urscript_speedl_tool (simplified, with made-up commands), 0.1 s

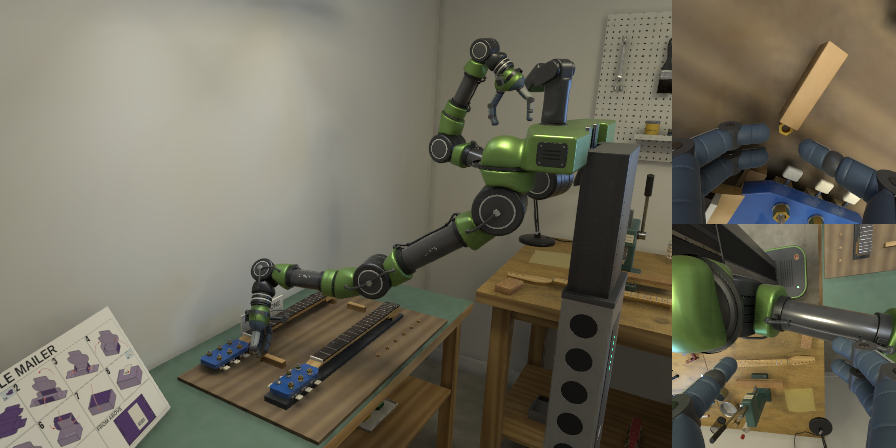R 556 125 1698, 12 98 -13, -81 17 56, 90, tips 0 -54 146, 12 53 147, -12 53 147. L -216 783 1381, -1 100 -7, -15 -7 -99, 24, tips 0 21 130, 12 -20 131, -12 -20 130. Base. Camera 1672, 0 27 96, 100 -1 0

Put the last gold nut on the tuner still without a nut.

right: speedl(in_tool([0.000, 0.000, 0.000, 0.00, 0.00, 0.00]), a=5)
right: rq_move(73)
right: set_thumb([0.000, 0.000, 0.000])
right: set_index([0.000, 0.000, 0.000])
right: set_middle([0.000, 0.000, 0.000])
left: speedl(in_tool([-0.008, 0.006, 0.021, 0.00, 0.00, 0.00]), a=5)
left: rq_move(207)
left: set_thumb([0.000, 0.000, 0.000])
left: set_index([0.000, 0.000, 0.000])
left: set_middle([0.000, 0.000, 0.000])
set_base([0.000, 0.000, 0.00])
